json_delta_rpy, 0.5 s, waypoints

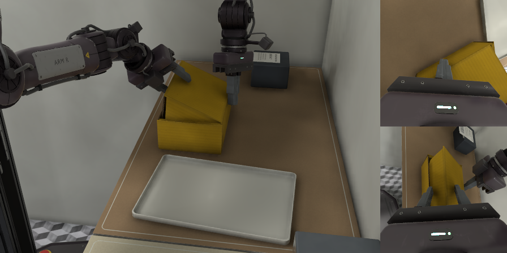R 390 33 121, 61 43 -66, 78 -20 59, 55. L 531 17 75, -4 -29 -96, -71 -66 23, 0. Base. Camera 336 -977 593, 7 86 -51, 100 -9 -1

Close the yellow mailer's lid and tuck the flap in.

{"right": {"position": {"x": -14.3, "y": 3.2, "z": 20.2}, "rotation": {"roll": -0.2, "pitch": 0.0, "yaw": 0.4}, "grip": 0.52}, "left": {"position": {"x": -2.7, "y": 0.1, "z": -2.6}, "rotation": {"roll": 0.6, "pitch": 0.5, "yaw": -0.5}}, "base": {"forward": 0.1, "left": 0.3, "turn_left": 0.0}}
